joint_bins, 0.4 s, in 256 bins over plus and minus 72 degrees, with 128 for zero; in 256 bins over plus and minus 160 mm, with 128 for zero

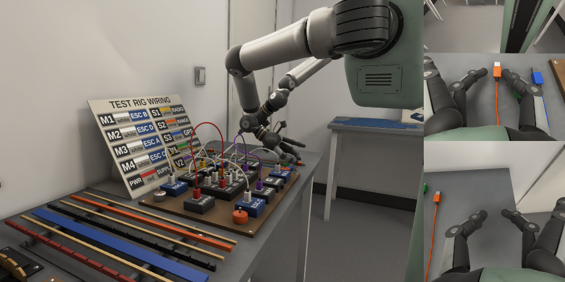R joints 99 30 -128 102 -25 -39 -138, 683 -112 82, 73 15 -67, 26 -96 7, 25, tips 0 -22 145, 23 102 129, 0 20 147, -23 103 129. L joints 84 3 -124 70 -58 63 83, 350 -35 24, -81 -25 -53, -26 96 -7, 24, tips 0 22 145, 23 -102 130, 0 -20 147, -23 -103 129. Torso joints 721. Base. Camera -169 903 317, 71 -67 -21, -69 -73 0

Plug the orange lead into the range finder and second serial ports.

128 128 128 128 128 128 128 50 128 128 128 128 128 128 128 128 128 128 128 128 127 128 128 127 128 128 128 49 128 128 128 128 128 128 128 128 128 128 128 128 128 128 128 128
